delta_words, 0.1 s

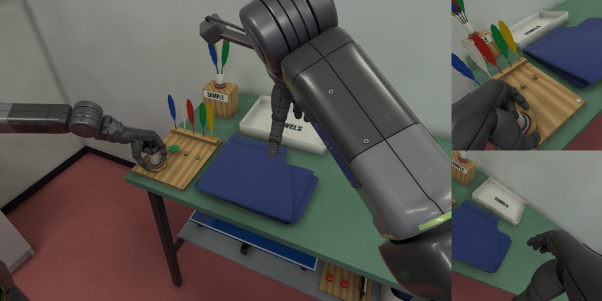R 101 276 378, 0 100 0, 54 0 84, 96, tips 15 -12 123, 21 106 124, 4 106 125, -13 107 122, -28 104 102. L -213 559 614, 27 95 -17, -67 6 -74, 25, tips 15 -19 124, 15 -74 126, 6 -43 75, -11 -41 66, -22 -39 59. Base. Camera 608, -1 64 76, 100 1 0

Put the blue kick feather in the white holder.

R away 1 L up 4 tipnear 1t500500500i499500499m500500501r500500501l501500499 B500500500
